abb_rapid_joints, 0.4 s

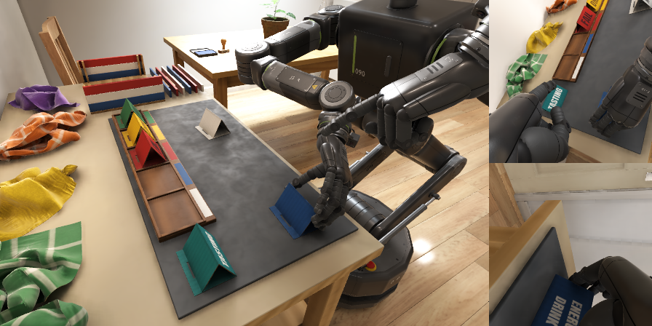R joints 92 -5 -92 94 27 -62 10, 503 224 776, 72 -5 -69, 5 100 -1, 91, tips 15 -9 124, 21 98 126, 4 97 125, -12 97 122, -28 97 106. L joints 85 70 -37 109 97 -94 -2, 463 330 949, -6 6 -100, -76 64 9, 0, tips 26 -83 87, 27 -144 97, 5 -40 64, -10 -38 58, -21 -38 54. Torso joints 135. Base. Camera 812 517 1162, -40 -71 -58, -88 48 2
T_ROB_R: MoveAbsJ [92.3,-4.8,-92.5,94.3,27.0,-62.3,9.8], vmax, fine, tool0;
T_ROB_R: g_MoveTo 91.0;
T_ROB_R: Set_thumb [15.1,-8.6,123.9];
T_ROB_R: Set_index [20.8,98.1,126.5];
T_ROB_R: Set_middle [3.9,96.6,125.4];
T_ROB_R: Set_ring [-12.4,97.1,121.9];
T_ROB_R: Set_little [-27.6,96.9,105.8];
T_ROB_L: MoveAbsJ [85.4,70.4,-36.6,108.9,97.4,-93.8,-2.4], vmax, fine, tool0;
T_ROB_L: g_MoveTo 0.0;
T_ROB_L: Set_thumb [26.2,-83.5,87.0];
T_ROB_L: Set_index [26.9,-143.7,96.8];
T_ROB_L: Set_middle [5.4,-40.3,64.2];
T_ROB_L: Set_ring [-9.9,-37.9,58.3];
T_ROB_L: Set_little [-21.2,-37.9,54.2];
Set_torso [134.9];
Set_base [0.0,0.0,0.0];

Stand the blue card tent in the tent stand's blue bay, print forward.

T_ROB_R: g_MoveTo 87.0;
T_ROB_R: Set_thumb [15.2,-2.7,124.9];
T_ROB_R: Set_index [20.8,100.7,125.1];
T_ROB_R: Set_middle [3.9,97.4,126.0];
T_ROB_R: Set_ring [-12.4,95.3,122.0];
T_ROB_R: Set_little [-27.7,96.3,106.0];
T_ROB_L: Set_thumb [26.5,-83.3,87.0];
T_ROB_L: Set_index [27.0,-143.6,96.9];
T_ROB_L: Set_ring [-10.2,-37.2,59.1];
T_ROB_L: Set_little [-20.9,-38.0,54.1];
Set_base [-0.1,0.1,0.0];
